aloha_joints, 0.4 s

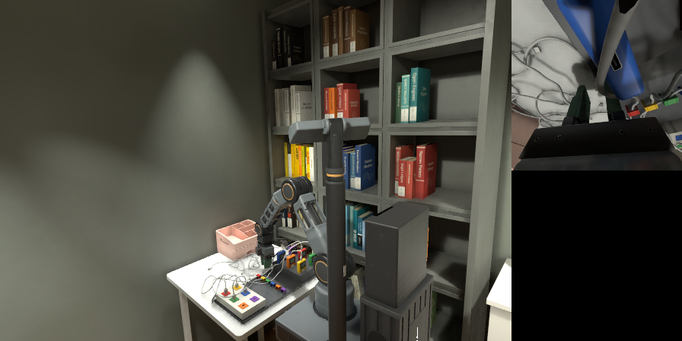R joints 8 29 110 0 41 103, 488 -61 49, 0 0 -100, -93 36 0, 26. Torso joints 400. Base. Camera -495 832 762, 74 -65 -18, -67 -74 -6
[0.142, 0.514, 1.918, 0.000, 0.709, 1.798, 0.28, 0.400, 0.000, 0.000, 0.000]

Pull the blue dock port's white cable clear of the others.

[0.193, 0.519, 1.769, 0.000, 0.850, 1.490, 0.19, 0.400, 0.000, 0.000, 0.000]
